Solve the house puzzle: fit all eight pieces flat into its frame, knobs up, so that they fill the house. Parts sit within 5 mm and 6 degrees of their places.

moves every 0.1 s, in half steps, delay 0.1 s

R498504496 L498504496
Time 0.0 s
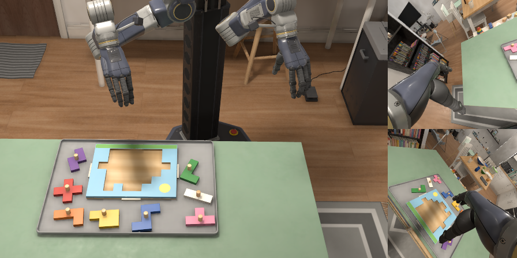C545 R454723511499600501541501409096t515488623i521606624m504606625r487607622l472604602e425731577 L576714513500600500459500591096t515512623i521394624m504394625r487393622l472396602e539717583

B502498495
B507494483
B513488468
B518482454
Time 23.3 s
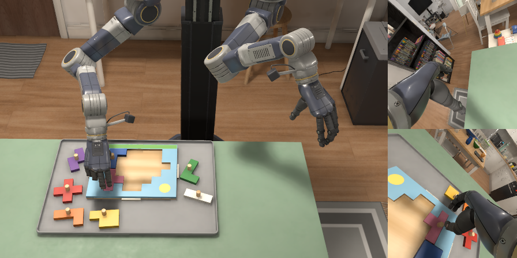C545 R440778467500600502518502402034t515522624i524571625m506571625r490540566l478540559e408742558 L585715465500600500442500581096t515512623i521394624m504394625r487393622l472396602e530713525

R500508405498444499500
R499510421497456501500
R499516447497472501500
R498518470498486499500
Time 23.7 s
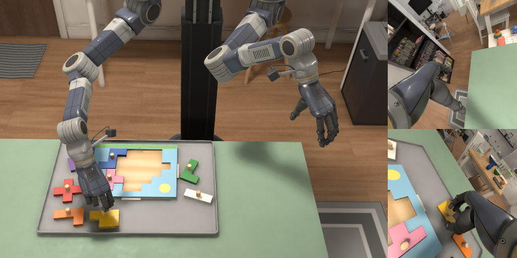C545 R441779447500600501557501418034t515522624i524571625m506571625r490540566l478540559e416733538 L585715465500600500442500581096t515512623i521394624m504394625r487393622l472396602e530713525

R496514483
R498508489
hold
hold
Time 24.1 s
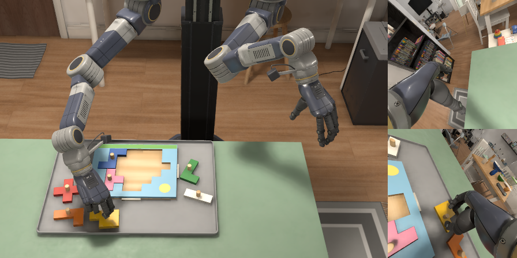C545 R441781444500600500562500422034t515522624i524571625m506571625r490540566l478540559e419732534 L585715465500600500442500581096t515512623i521394624m504394625r487393622l472396602e530713525

R499512490t500504500i500496500m500496500
R499520490t500505500m500495500
R501524491i500495500m500495500
R501526491t500504500i500495500m500495500
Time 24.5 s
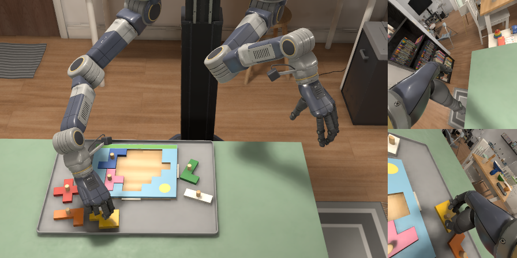C545 R441783444500600500562500421027t515526624i524568625m506567625r490540566l478540559e420732534 L585715465500600500442500581096t515512623i521394624m504394625r487393622l472396602e530713525

R499526490t500504500i500495500m500495500
R499522490t500504500i500495500m500495500
R498514492t500504500i500495500m500495500
Rt500504500i500495500m500495500
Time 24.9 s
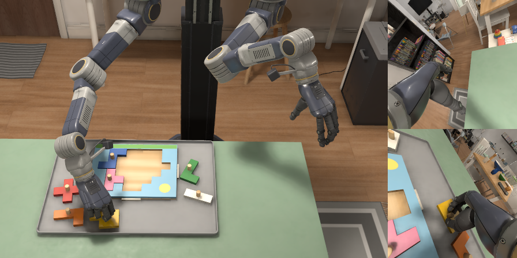C545 R441787444500600500562500421016t515530624i524562625m506561625r490540566l478540559e421734534 L585715465500600500442500581096t515512623i521394624m504394625r487393622l472396602e530713525

Rt500504500i500495500m500495500
Rt500504500i500495500m500494500
Rt500499500i500494500m500494500
Ri500494500m500500499
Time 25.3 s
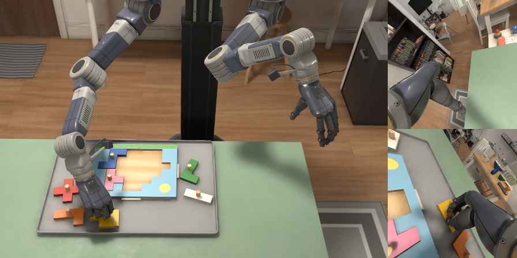C545 R441787444500600500562500421008t515533625i524556626m506556626r490540566l478540559e421734534 L585715465500600500442500581096t515512623i521394624m504394625r487393622l472396602e530713525

Rt500505499i499499499m500498499
Rt500511497i499499498m500497498r500500498l501500499
Rt501513497i499498498m500496498r500500497l501500497
Rt501511497m499495498
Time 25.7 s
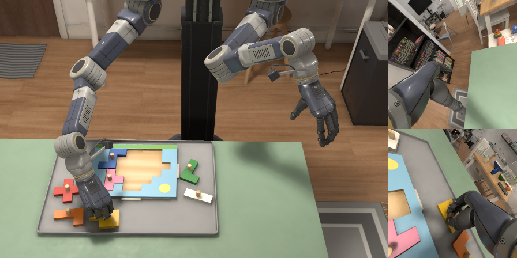C545 R441787444500600500562500421007t515534624i524555625m507555625r490541565l479540559e421734534 L585715465500600500442500581096t515512623i521394624m504394625r487393622l472396602e530713525

R499506490t500509498i499496499r500500497l501500497
R499494490r500500497e465498528
R499478490l500500498
R500456493i499495498r500500497l500500498
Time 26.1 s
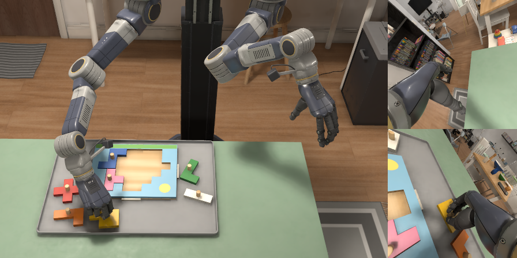C545 R441785444500600500562500421006t515535625i524556626m506555626r490540561l479540555e421733534 L585715465500600500442500581096t515512623i521394624m504394625r487393622l472396602e530713525

R501446498500504500500
R503460514500516500500r500501497l500501498
R511482531502532501500
R518496552503550499500e452544593
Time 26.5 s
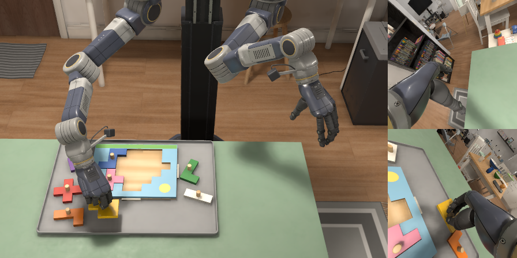C545 R442776447499600500555500416005t515535625i524555625m506555626r490541558l479540553e416731537 L585715465500600500442500581096t515512623i521394624m504394625r487393622l472396602e530713525

R525500571501564498500r500501499l500501498e463558600
R527500580498574499500
R530500582500578500500
R530500582500578500500r499501499
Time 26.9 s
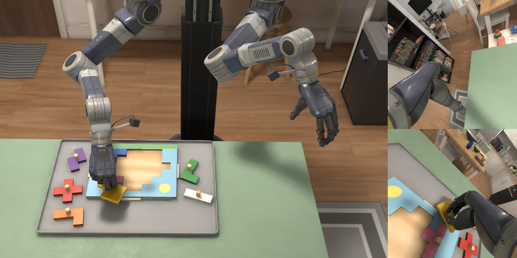C545 R446775464500600500507500400005t515535625i524555625m506555626r490542557l478542551e410742553 L585715465500600500442500581096t515512623i521394624m504394625r487393622l472396602e530713525

R528500582500578500500
R528500582503580499500e519534522
R528502582503578499500e523524505
R524504577502572501500e532526499
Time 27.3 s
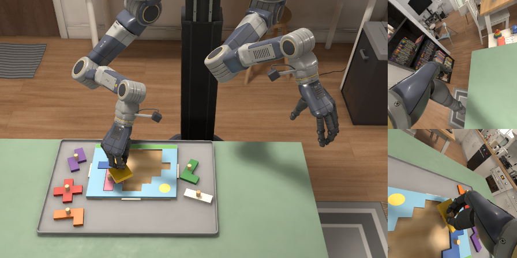C545 R452775484500600499450499414005t515535625i524555625m506555626r490542556l478542551e415751558 L585715465500600500442500581096t515512623i521394624m504394625r487393622l472396602e530713525

R523506567504564501500e530522494
R520516546504546501500e495484482
R513526528504528501500e457448474
R504530512504514501500e463458488
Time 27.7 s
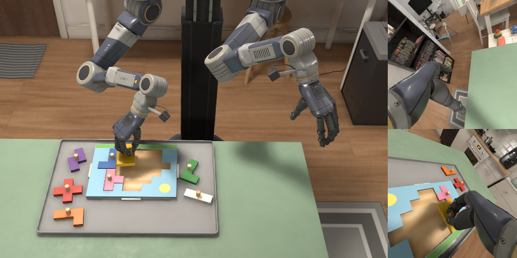C545 R456776497500600498419499442005t515535625i524555625m506555626r490542556l478542551e420753555 L585715465500600500442500581096t515512623i521394624m504394625r487393622l472396602e530713525

R501526503e483488508
R502516497
hold
hold
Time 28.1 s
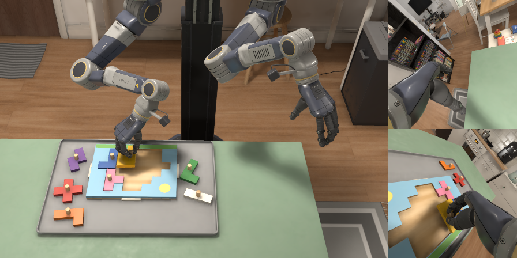C545 R456780499500600500417500445005t515535625i524555625m506555626r490542556l478542551e416748552 L585715465500600500442500581096t515512623i521394624m504394625r487393622l472396602e530713525

hold
R501508498502502501500
R500512500
R501512498
R502510497
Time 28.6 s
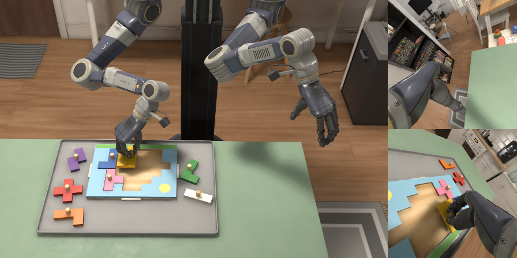C545 R456781499500600500416500446005t515535625i524555625m506555626r490542556l478542551e416748552 L585715465500600500442500581096t515512623i521394624m504394625r487393622l472396602e530713525

R502510497
R501512496
R501514496
R502514497
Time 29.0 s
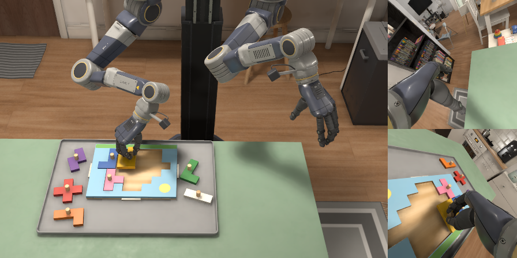C545 R456783499500600501416500446005t515535625i524555625m506555626r490542556l478542551e416749553 L585715465500600500442500581096t515512623i521394624m504394625r487393622l472396602e530713525

R501512498
R498508499
R494506501500502500500
R493504503500504500500
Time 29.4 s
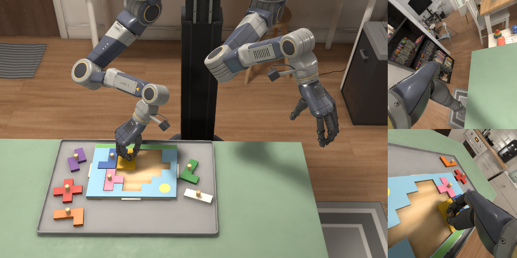C545 R456785499500600500416500446005t515535625i524555625m506555626r490542556l478542551e416749554 L585715465500600500442500581096t515512623i521394624m504394625r487393622l472396602e530713525

R497504501
R501506498
hold
hold
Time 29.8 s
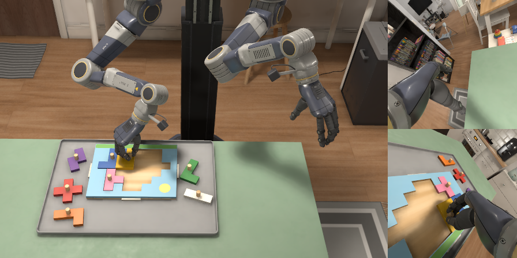C545 R455786500500600500415500447005t516535625i524556625m506554625r490542556l478542551e416750555 L585715465500600500442500581096t515512623i521394624m504394625r487393622l472396602e530713525

hold
Rt500504498i499497499m500498499
Rt499500500i500499500m500500501
R499502497t500498500i500502500m500502500
Rt500497500i500503500m500503500
Rt500497500i500504500m500504500
R502502497t500493500i500508500m500510500r500499502l500499501
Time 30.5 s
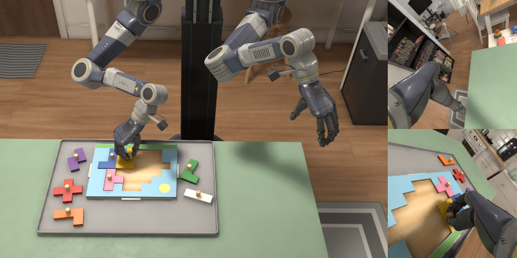C545 R454785500500600500415500447009t516532625i525558626m506556625r490542556l478542551e416750556 L585715465500600500442500581096t515512623i521394624m504394625r487393622l472396602e530713525

R503490495t500490500i500512500m500514500r501497503l501497503
R504478493500498500500i499510500r500499506l501498505
R511472490500492500500t500496500r500499504
R523472484500484500500m501502500r500500503l500500502e488482490
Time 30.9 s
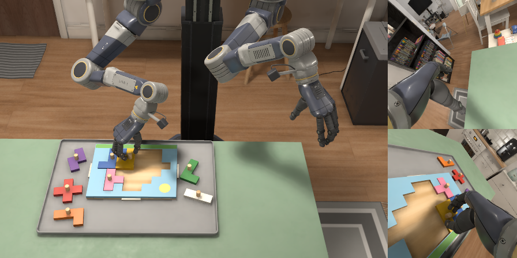C545 R455783500500600500415500447031t515523625i524569626m506569626r490540560l479539554e416749555 L585715465500600500442500581096t515512623i521394624m504394625r487393622l472396602e530713525

R541484470500466500500r500500502l500500502
R562498457500450500500r500500502
R577504448500436500500r500500502
R588504442500428500500r500500502l500500502e497470472
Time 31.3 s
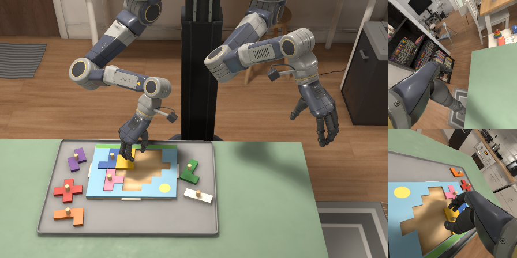C545 R463778494500600500431500428034t515522625i524571626m507571626r490540563l478539557e416745549 L585715465500600500442500581096t515512623i521394624m504394625r487393622l472396602e530713525

R591502440500424500500r500500502e499466468
R591504440500424500500e502468471
R593504439498424499500r500500501l501500501e505470470
R593504439498424499500e511470469
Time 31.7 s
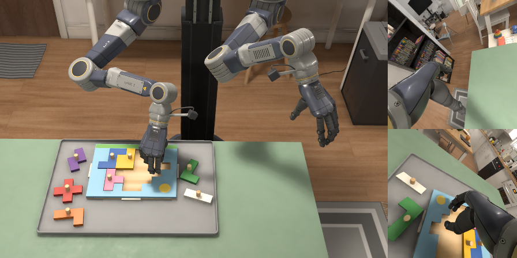C545 R483778482499600501480501402034t515522625i524571626m507571626r490540566l478539559e418738539 L585715465500600500442500581096t515512623i521394624m504394625r487393622l472396602e530713525

R591504440498424499500e515468467
R590504439499426497500e523468465
R578506446501436498500e525472469
R563508455498448499500e524478475
